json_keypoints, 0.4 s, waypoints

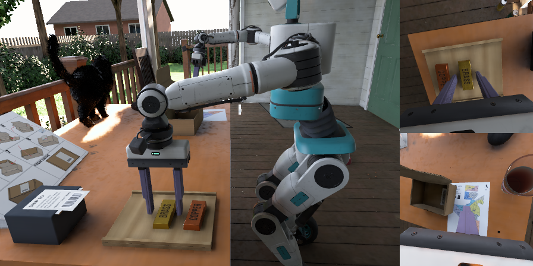R 534 -227 139, 11 35 -93, 10 -93 -34, 0. L 360 653 30, 0 0 -100, 99 14 0, 59. Base. Camera 127 1146 413, 25 -90 -35, -97 -25 -5
{"right": {"points": [520.4, -269.2, 250.7, 533.1, -217.3, 142.8, 535.1, -235.9, 135.9]}, "left": {"points": [359.6, 652.6, 149.7, 398.4, 658.1, 29.6, 320.6, 646.9, 29.7]}, "base": [0.0, 0.0, 0.000]}

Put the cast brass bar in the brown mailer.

{"right": {"points": [520.1, -269.6, 250.7, 532.9, -217.5, 142.9, 535.0, -236.4, 135.9]}, "left": {"points": [358.3, 652.0, 141.4, 377.7, 654.7, 21.5, 339.6, 649.2, 21.4]}, "base": [0.0, -0.1, 0.000]}
